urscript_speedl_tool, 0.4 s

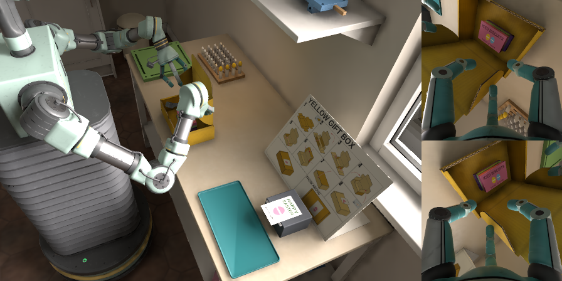R -42 872 933, 0 82 57, 49 -50 72, 62, tips 0 -40 147, 35 20 147, -34 15 146. L -119 871 1119, 41 82 -39, -86 49 12, 63, tips 0 40 147, 35 -20 146, -35 -16 146. Base. Camera 1036, 1 74 67, 100 -2 0

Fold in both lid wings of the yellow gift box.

speedl(in_tool([-0.014, -0.013, -0.014, 0.06, 0.02, -0.17]), a=5) # right
rq_move(146) # right
set_thumb([0.000, 0.000, 0.000]) # right
set_index([0.000, 0.000, 0.000]) # right
set_middle([-0.002, 0.010, 0.001]) # right
speedl(in_tool([-0.011, 0.011, -0.011, -0.07, 0.05, 0.23]), a=5) # left
rq_move(147) # left
set_thumb([0.000, 0.000, 0.000]) # left
set_index([0.000, 0.000, 0.000]) # left
set_middle([0.001, -0.006, 0.001]) # left
set_base([0.000, 0.000, 0.000])
